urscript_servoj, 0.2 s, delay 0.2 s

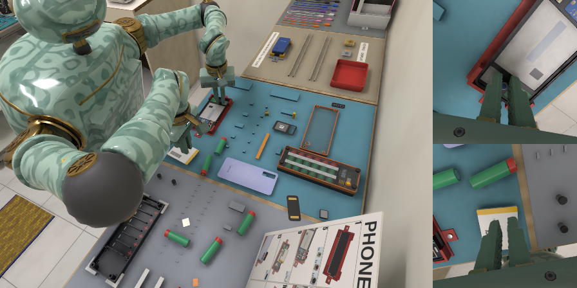R joints 132 28 -103 131 135 -89 -39, 359 -79 72, -1 1 -100, -29 -96 0, 9. L joints 98 49 -80 131 130 -119 -139, 412 179 26, 1 0 -100, -99 -15 -1, 9. Torso joints 198. Base. Camera 560 -485 610, -17 61 -77, 98 16 -9
servoj([2.2969, 0.4825, -1.7995, 2.2894, 2.3497, -1.5465, -0.6794]) # right
rq_move(234) # right
servoj([1.7113, 0.8524, -1.3912, 2.2825, 2.2643, -2.0793, -2.4345]) # left
rq_move(234) # left
set_torso([0.198])
set_base([0.000, 0.000, 0.0000])

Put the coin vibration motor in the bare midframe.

servoj([2.2966, 0.4840, -1.7996, 2.2900, 2.3494, -1.5465, -0.6801]) # right
rq_move(233) # right
servoj([1.7137, 0.8413, -1.3959, 2.2806, 2.2631, -2.0791, -2.4253]) # left
rq_move(241) # left
set_base([0.000, 0.000, 0.0003])
